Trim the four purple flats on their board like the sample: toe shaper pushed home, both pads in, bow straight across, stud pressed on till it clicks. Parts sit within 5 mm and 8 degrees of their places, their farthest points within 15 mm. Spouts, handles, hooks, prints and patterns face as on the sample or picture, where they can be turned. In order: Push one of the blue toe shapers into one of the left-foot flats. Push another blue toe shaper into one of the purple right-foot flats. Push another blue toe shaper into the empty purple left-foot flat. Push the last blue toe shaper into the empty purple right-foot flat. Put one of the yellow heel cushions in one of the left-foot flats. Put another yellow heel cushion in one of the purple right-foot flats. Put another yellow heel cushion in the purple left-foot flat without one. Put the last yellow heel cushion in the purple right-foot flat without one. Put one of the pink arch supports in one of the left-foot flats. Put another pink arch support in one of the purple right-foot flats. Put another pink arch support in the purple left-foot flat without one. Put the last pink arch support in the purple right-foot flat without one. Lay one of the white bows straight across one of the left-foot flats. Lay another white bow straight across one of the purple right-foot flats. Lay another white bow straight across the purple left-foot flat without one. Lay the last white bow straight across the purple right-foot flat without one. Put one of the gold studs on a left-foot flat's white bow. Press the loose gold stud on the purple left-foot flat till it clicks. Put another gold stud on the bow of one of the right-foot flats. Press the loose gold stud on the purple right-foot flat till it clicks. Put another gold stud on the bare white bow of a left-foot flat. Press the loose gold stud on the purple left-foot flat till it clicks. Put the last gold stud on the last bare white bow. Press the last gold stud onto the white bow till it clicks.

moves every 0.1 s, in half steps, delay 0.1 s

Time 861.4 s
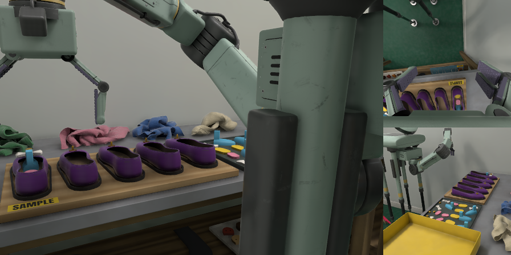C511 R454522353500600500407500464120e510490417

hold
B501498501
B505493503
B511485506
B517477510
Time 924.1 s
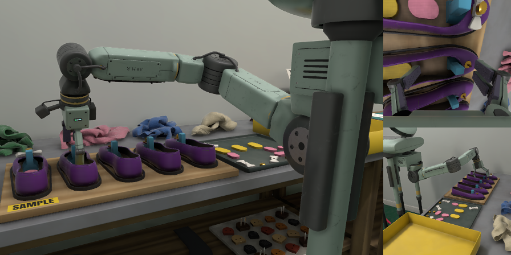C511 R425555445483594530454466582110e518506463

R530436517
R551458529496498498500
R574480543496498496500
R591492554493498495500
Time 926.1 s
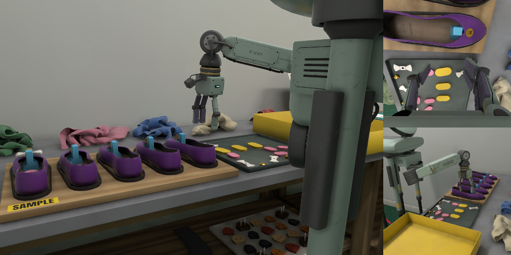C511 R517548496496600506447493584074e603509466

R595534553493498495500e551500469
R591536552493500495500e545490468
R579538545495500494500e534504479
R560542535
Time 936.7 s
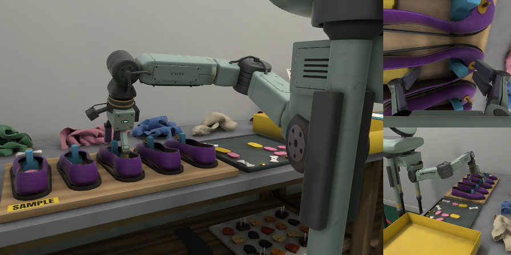C511 R450561457483594530455466582110e543509474

R501440506500502500500
R507426507498506500460
R524434516498518498460
R536456523496528496460
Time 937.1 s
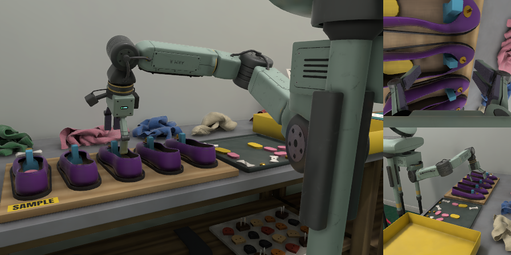C511 R450549459484594530457466584107e544503472

R547480530496536496463
R549492532494540499500
R549500530494540499500
R549502532494540499500
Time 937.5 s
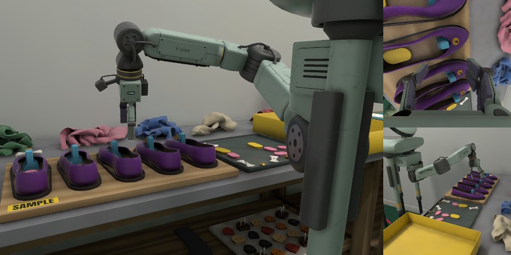C511 R460544465493595529480470593074e550500472

R549502530494538499500
R551500531494540499500
R549500530494538499500e533504505
R547500530494538501500
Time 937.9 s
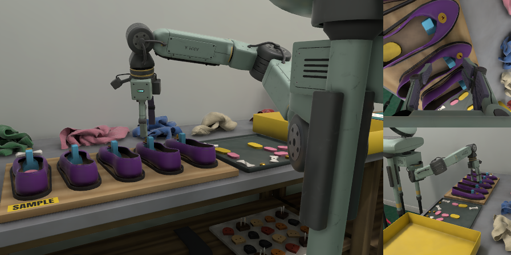C511 R470545471501597525506475597067e557500473

R549500530494538501500
R549500530494540501500
R549500530496538500500
R549500530496540502500
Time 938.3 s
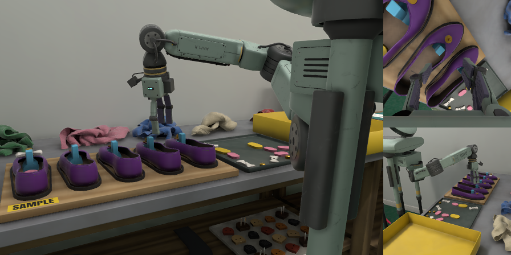C511 R480545477507598520533479592067e565500473

R549500530494540503500
R547500530494538503500
R547502530494538503500
R549500530496538502500
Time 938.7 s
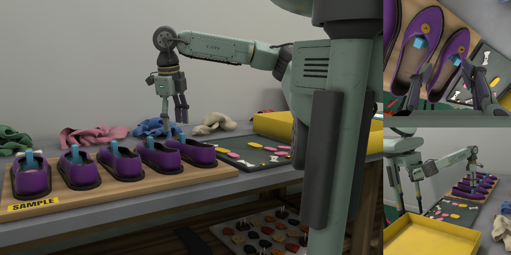C511 R490545483510599514558483580067e574501472

R549500530496538504500
R547500530496538504500
R547504528496538504500
R547506528496538504500
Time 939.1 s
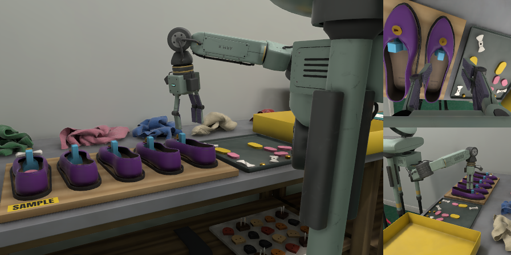C511 R500545489510599508578487562067e583501471

R547508530496540504500
R547510530496540504500
R543514528498538504500
R545516528499538506500e539516492
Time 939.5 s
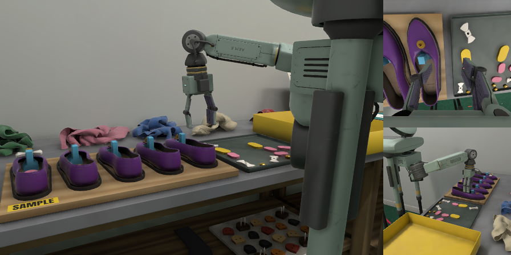C511 R510547495508600503592492538067e591502469

R543518526499538506500
R543520526499538506500
R543524526501540506500
R543526526501538506500
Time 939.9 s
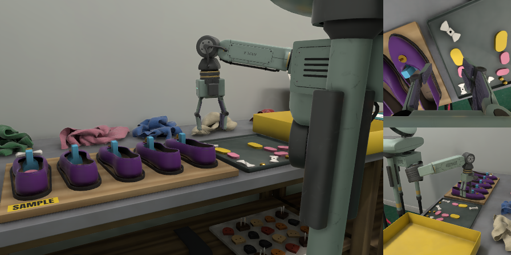C511 R519551500504600500599496511067e600506466

R538534521500536504500
R533542513500532504500
R520540500500520504500
R507534493500508502500
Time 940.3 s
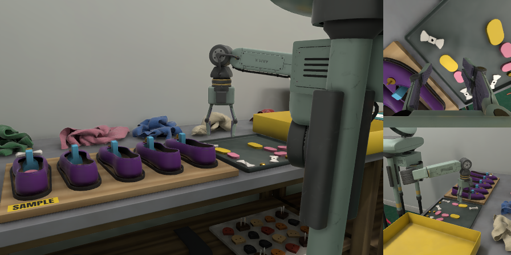C511 R526558504500600500599500486067e607509464

R499522492500502500500
hold
hold
hold
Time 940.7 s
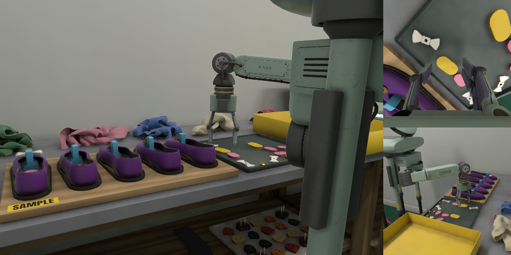C511 R526562503500600500599500485067e607510464

hold
R502512500
R502522500
R502530500
R500528500
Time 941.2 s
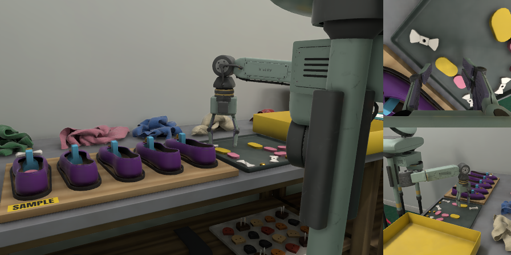C511 R527565503500600500599500485067e608512464

R500522500
R500516500500502500487
hold
R500504500500500500500
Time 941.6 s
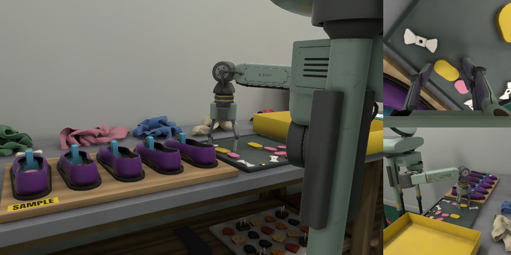C511 R527569503500600500599500484061e608514464

hold
hold
R504498504
R513496507500500500496
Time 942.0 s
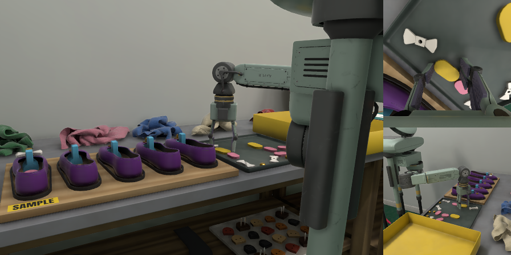C511 R527569503500600500599500484057e608514464

R528496515
R538498521
R534502519
R521504512500500500510
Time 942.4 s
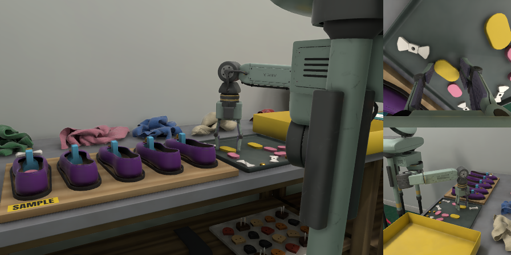C511 R533569507500600500599500484057e612514462

R509504505500500500506
hold
hold
hold
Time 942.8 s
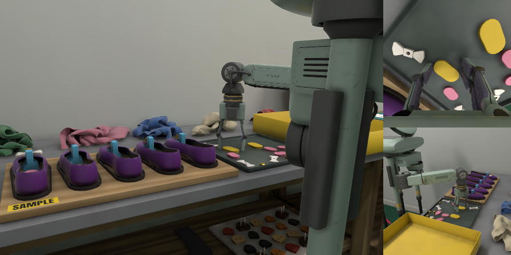C511 R534569507500600500599500484063e613514462

hold
R499500492500516500511
R497500484500534500500
R497500486500554500500
R499500494500568500500e500488496
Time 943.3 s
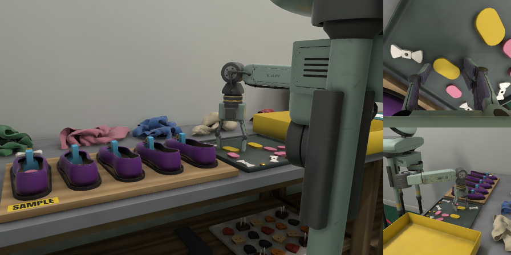C511 R534569505500600500593500463074e613513461

R500500500500576500500
R500500500500574500487
R500500500500548500500
R500502500500520500500
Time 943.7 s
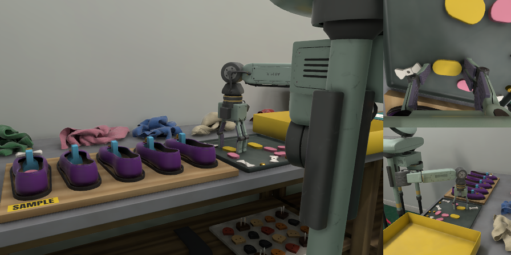C511 R534569505500600500566500425068e613510460

hold
hold
R500500500500498500497
hold
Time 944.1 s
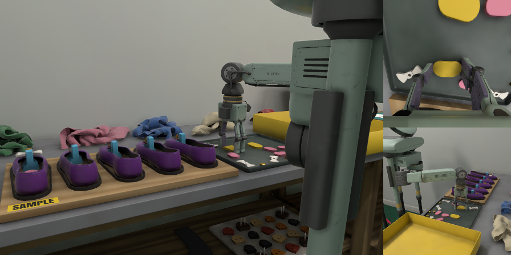C511 R534569505500600500565500424060e613510460

hold
R500492500
R500482500
R500464500
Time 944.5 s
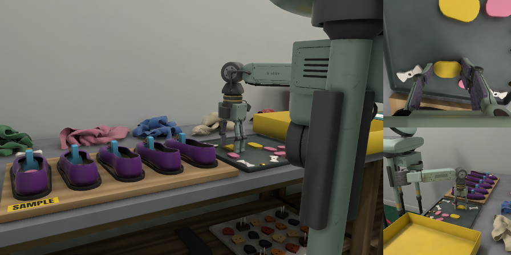C511 R534568505500600500566500424060e613509460

R500454500
R500460500
R500474500500494500500
R500488500500456500500
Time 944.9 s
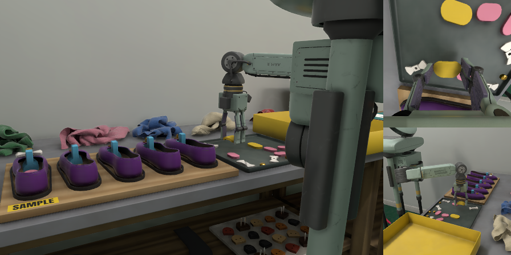C511 R534560505500600500567500425060e612506459

R500494500500412500500
R500500500500390500500e499536514
R500500502500386500500
R500500500500386498500
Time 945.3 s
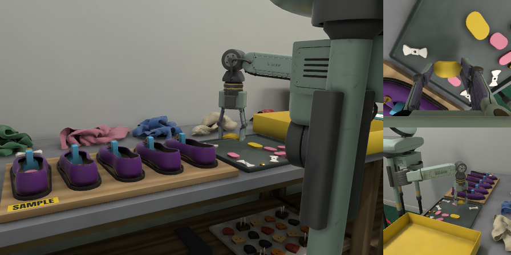C511 R534559505500600500599500486060e612511461

R500500500500386498500
R498502500500384500500e498504502
R498500498500390500500
R491492491502424498500e496492500
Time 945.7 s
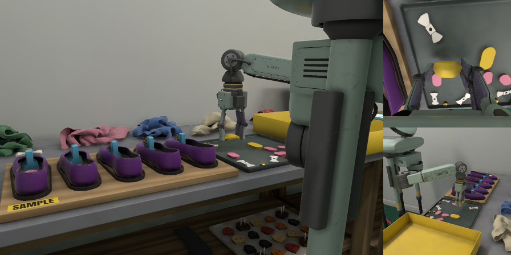C511 R534559505500600500579500561060e612514462

R480486480502456496500e490488503
R467478469506470495500
R458470458507470493500
R451466452509466493500
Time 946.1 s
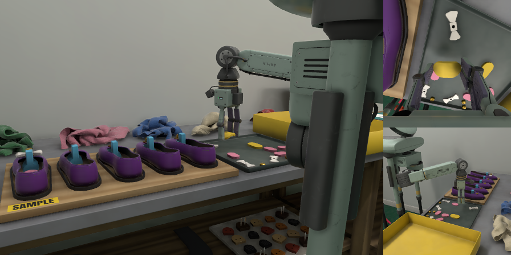C511 R528555499503600504559495581060e608510463

R451466452509464493500
R451466452510464495500
R451468454510466495500
R447472453510464497500
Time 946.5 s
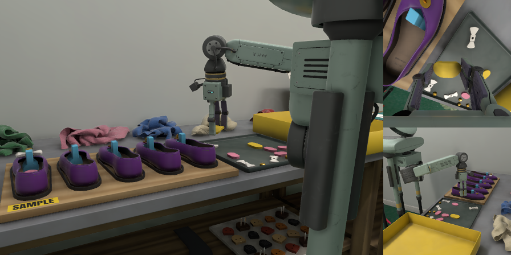C511 R518548489505599513536486592060e602504465

R449478453510464497500
R447482449510464499500
R447486449510464499500
R445492449510464499500
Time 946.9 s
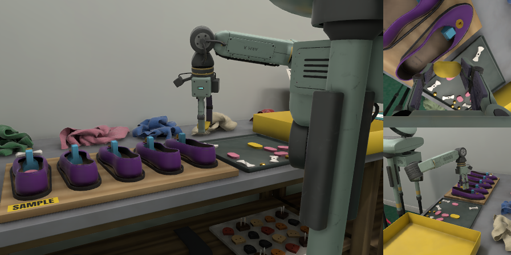C511 R507544479502598522511478597060e594500467

R445498449510466499500e457496514
R445502447512464501500e452512521
R445502449512464501500e454512520
R445502449510464503500
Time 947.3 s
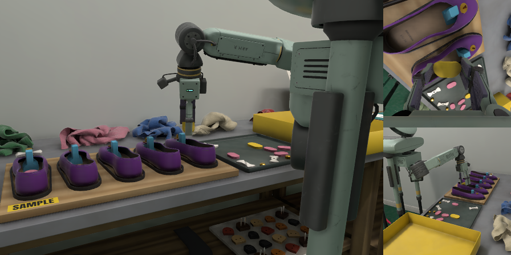C511 R495544468496595530487470594060e585501470

R443502447510464503500
R443502447510464503500
R447504451508466503500
R456514464507470505500
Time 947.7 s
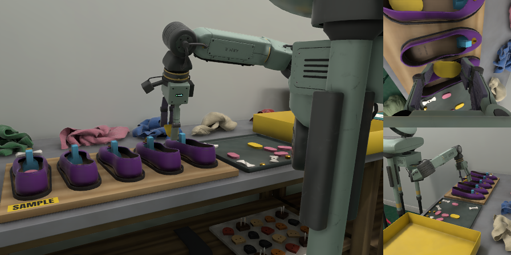C511 R484544458486593534464463586060e575499472

R468524481506478503500
R484528500504488502500
R495526511500496502500
R501518510
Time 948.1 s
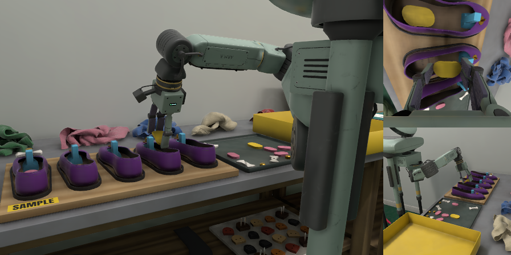C511 R479550456481592535456460580060e572502473

hold
R500500500
hold
R500500500500498500500
R500500500
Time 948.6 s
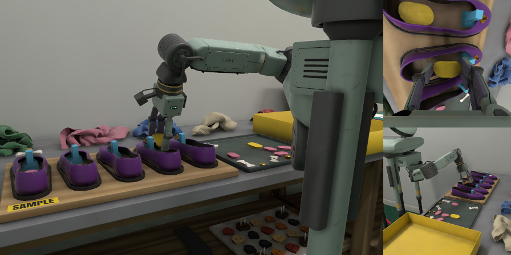C511 R480551457481592535456460580060e573503473

hold
hold
R502508500502498500500
R504520498502496502500
R504530498
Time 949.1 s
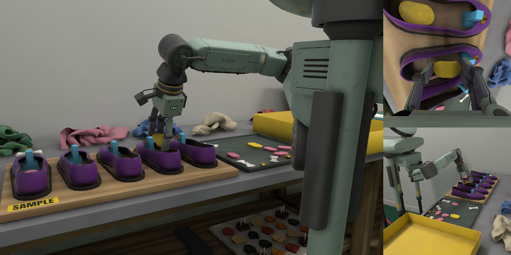C511 R480552457480591536455459579060e574504473

R502532500500498500500
R500528500
R500524500
hold
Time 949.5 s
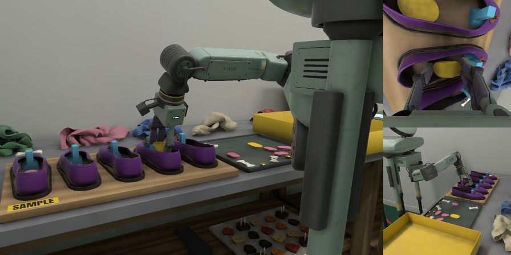C511 R480558456479591535454459579060e574506474

R500504500500500500508
hold
hold
hold
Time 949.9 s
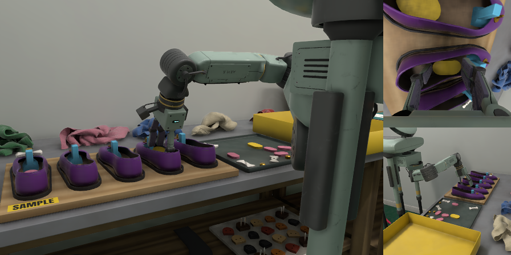C511 R480559456479591535454459579068e574506474

hold
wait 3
R500490500
R498480502500500500509
R491480515
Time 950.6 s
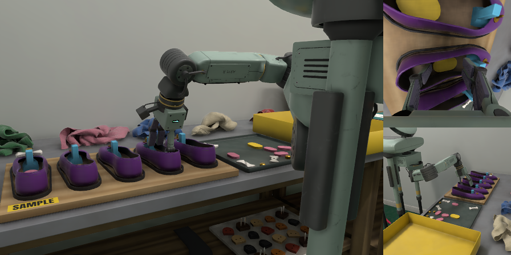C511 R480558457479591536454459579068e574505474

R485490530498500498518
R474500547496502496500
R465506560494502497517
R462510566494500499500
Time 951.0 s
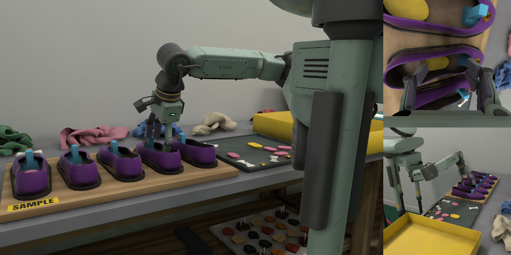C511 R476556464481592534454462580087e571506475

R466510563494500499515
R473508551496502498500
R479504534498502498511e482512506
R490502519
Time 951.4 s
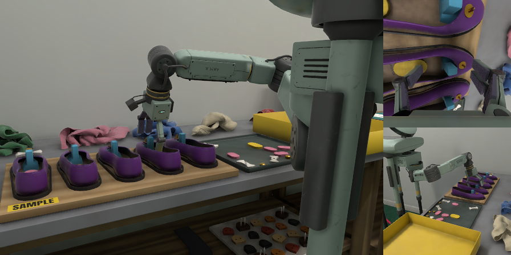C511 R470558475483594530454466582105e568509476

hold
hold
R500500500
R493500511
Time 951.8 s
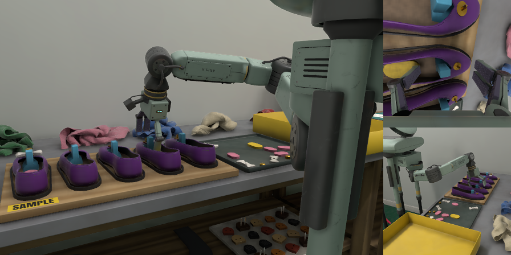C511 R469558477483594530454466582110e567510476

R488502519
R490508519
R495514511
R498516504
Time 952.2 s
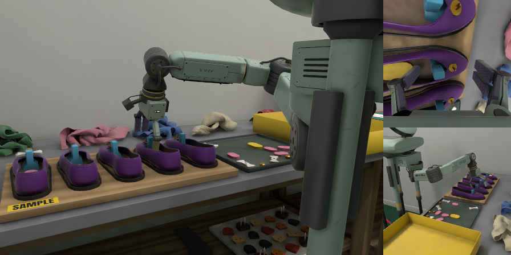C511 R467559480483594530454466582110e566511477

R498514500
R500510498
R502504496
R507500491
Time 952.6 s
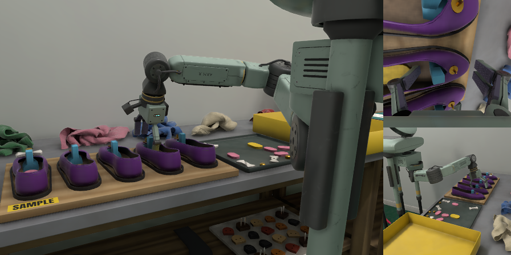C511 R467561480483594530454466582110e566512477

R510500483
R514500477
R515500472
R517500472
